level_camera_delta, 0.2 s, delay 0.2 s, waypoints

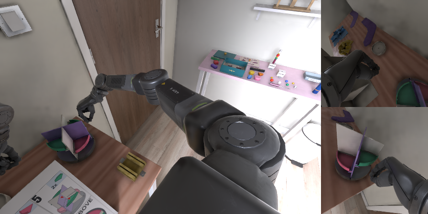R -361 580 477, -7 98 -21, -98 -11 -18, 0, tips 15 42 124, 23 51 125, 6 51 125, -10 41 61, -21 40 55. L -480 474 213, 7 97 22, 68 -21 70, 0, tips 14 -41 125, 24 -48 125, 6 -51 125, -10 -41 63, -22 -40 57. Base. Head -52 45. Camera 675, 0 71 70, 100 -1 0

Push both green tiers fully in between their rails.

R500499500501499500500t501505498i500499500m500498499r500499500l501500500 L516584539508509500501t500496499i500499500m500501499r500500500l501500501 B500500500 E501500
